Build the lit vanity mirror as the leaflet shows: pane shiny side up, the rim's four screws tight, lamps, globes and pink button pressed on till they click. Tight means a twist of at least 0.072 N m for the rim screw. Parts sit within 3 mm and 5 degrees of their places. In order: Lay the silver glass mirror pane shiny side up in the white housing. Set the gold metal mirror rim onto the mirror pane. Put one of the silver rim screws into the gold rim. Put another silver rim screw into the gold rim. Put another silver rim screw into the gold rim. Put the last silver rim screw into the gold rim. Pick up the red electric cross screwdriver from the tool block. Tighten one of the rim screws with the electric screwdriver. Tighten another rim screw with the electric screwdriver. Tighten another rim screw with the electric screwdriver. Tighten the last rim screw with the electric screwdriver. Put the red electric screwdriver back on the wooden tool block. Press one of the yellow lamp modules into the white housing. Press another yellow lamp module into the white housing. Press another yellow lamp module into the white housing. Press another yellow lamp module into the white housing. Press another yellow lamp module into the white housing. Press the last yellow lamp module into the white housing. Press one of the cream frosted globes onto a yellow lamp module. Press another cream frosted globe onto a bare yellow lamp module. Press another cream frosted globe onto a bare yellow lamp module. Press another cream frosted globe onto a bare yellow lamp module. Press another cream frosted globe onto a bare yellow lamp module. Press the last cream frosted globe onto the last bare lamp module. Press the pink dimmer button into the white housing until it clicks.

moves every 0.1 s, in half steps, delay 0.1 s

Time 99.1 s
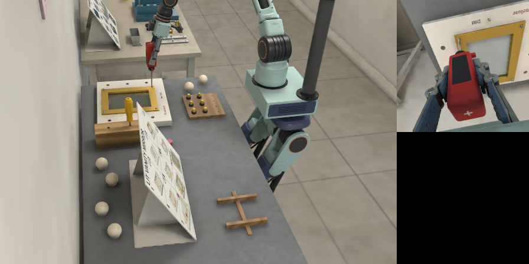C537 R460739692472596493525500403041e560639708

hold
hold
hold
R502514500498502500500
R502514500
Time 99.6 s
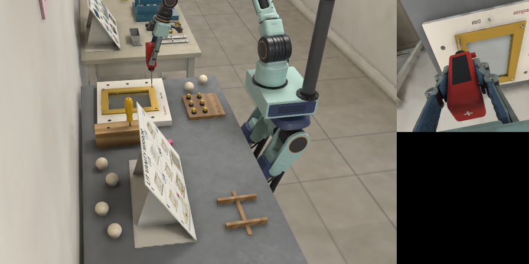C537 R460740692472596493525500403041e560639708

hold
R498500500500500500500
hold
hold
hold
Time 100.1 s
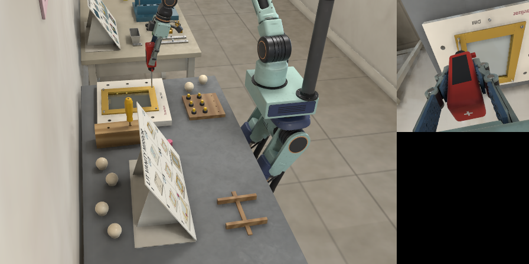C537 R460740692473596492526500403041e560639708

hold
hold
R500500502500496500500
R500496502500488500500
R500476500500490502500
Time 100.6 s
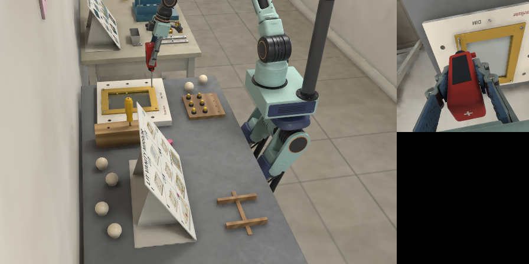C537 R460740692473596491530500405041e560640709

R496454499
R475446494
R445456492500500498500
R415476488e428532497
R399492485
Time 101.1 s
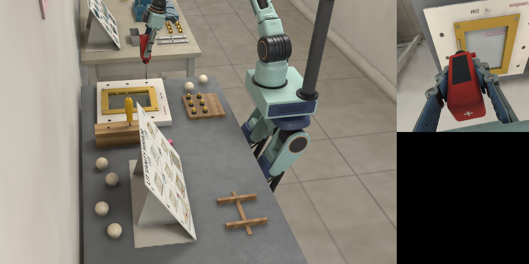C537 R449729691474596491532499405041e552642707

R393502484500500502500
R391500484
R391498484
R391500484500502502500e403566459
R395502485e404574450
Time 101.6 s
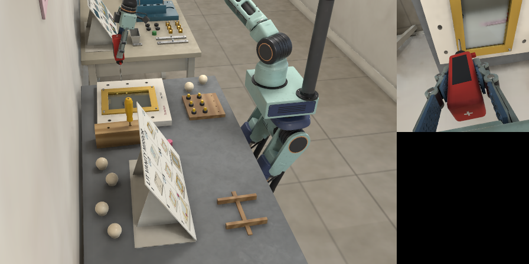C537 R420730686475596490532498405041e525658699

R405506486
R439518491
R470526498
R490516503
hold
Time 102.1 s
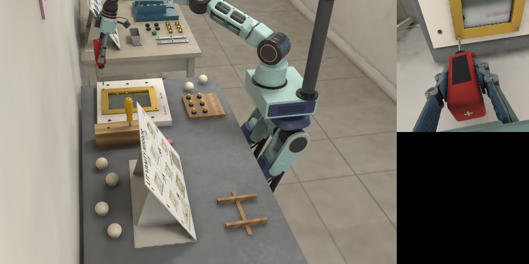C537 R405735683474596490531499405041e512670689

hold
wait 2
R500500500
R500512498
R501526496
R500526498
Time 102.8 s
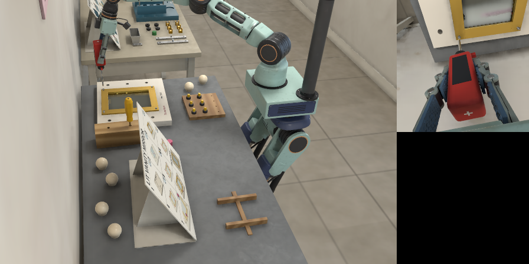C537 R405737683474596490531499405041e512671690

R500516500
R502514500
R500516500
hold
R500518500
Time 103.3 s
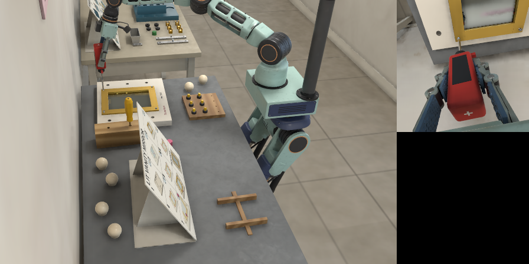C537 R405739683473596490531499405041e512671691

hold
R500520500
R498520500500502498500
hold
hold
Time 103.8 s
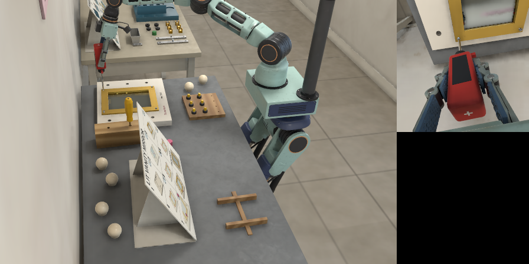C537 R405739683473596490530499405041e512671691

hold
R500520500
hold
hold
R498520500
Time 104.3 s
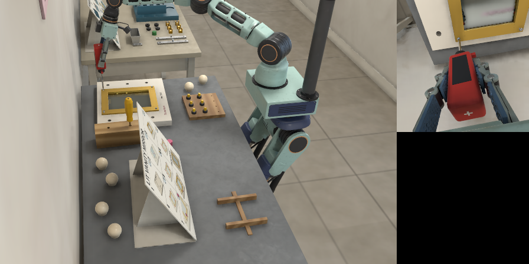C537 R405739683472596490530499405041e512671691

hold
hold
R500520500500502498500
hold
R500520500
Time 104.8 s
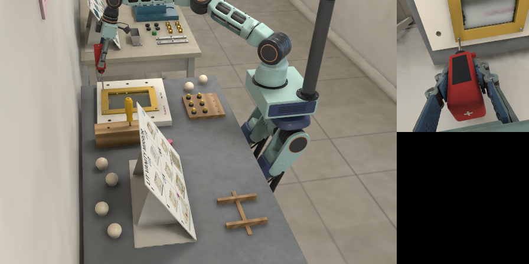C537 R405739683473596490529499404041e512671691

hold
R498520500
hold
R500522500
hold
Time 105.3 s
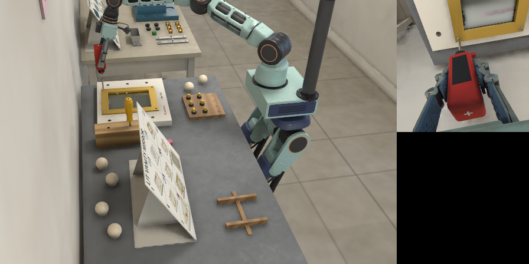C537 R405740683473596490529499404041e512671691

hold
R498520500
hold
R500520500500502498500
R500518500
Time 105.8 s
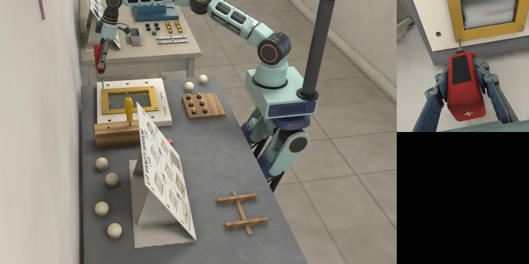C537 R405740683473596490529499404041e512671691

hold
R498500500500500500500
hold
hold
hold
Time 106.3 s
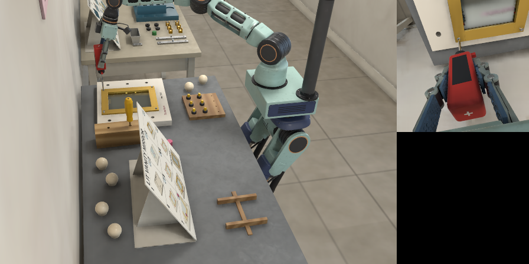C537 R405740683473596490530499405041e512671691

hold
hold
R498500500500494500500
R498498502500488500500
R500480500500490500500
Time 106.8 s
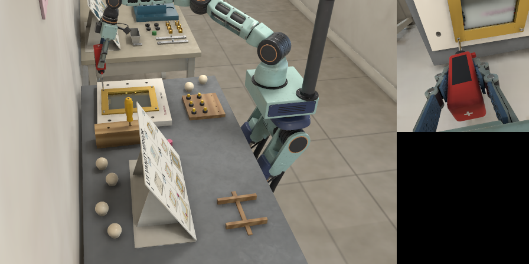C537 R405740683474596489533498406041e511672691

R500460498
R505446482
R507450463
R509470437
R512490415
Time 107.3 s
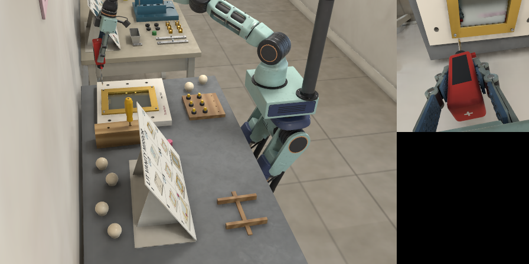C537 R406730678474596489535499406041e513666687

R514500403e508472485
R516500401e505476481
R516500403500500500500e500478476
R514500405
R513504411
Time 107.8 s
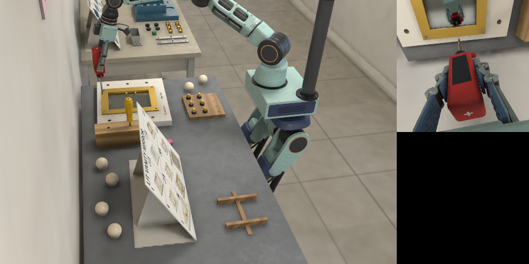C537 R410730652474596489535499406041e514659681

R513510425
R509516455
R503522478
R501518494
hold
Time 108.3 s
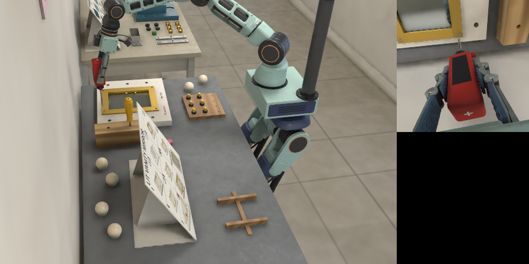C537 R412735638474596489535499406041e512658677

hold
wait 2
R502498502
R504510503
R506520503
R506522503
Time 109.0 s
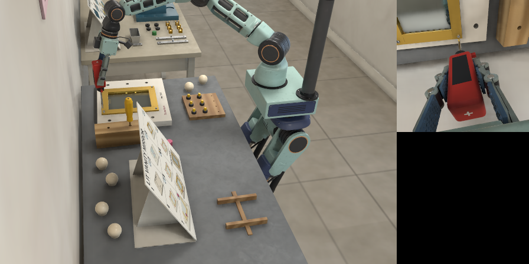C537 R413737638474596489535499406041e513658678

R502514500
R500512502
R500514502
R500518500
R500518500502502498500
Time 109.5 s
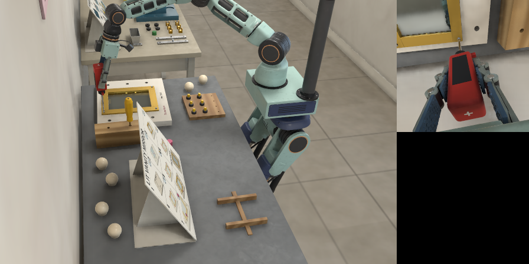C537 R413739638473596488535498407041e513659678

hold
R500520502
hold
hold
hold
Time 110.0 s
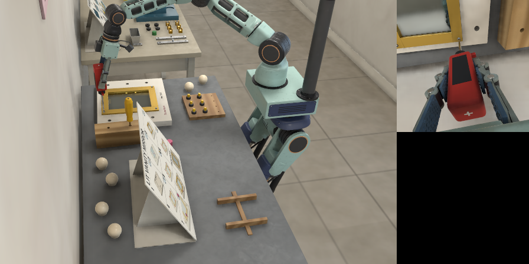C537 R413739638473596489535499406041e512659678

hold
hold
R500520502
R500520502502502500500
hold
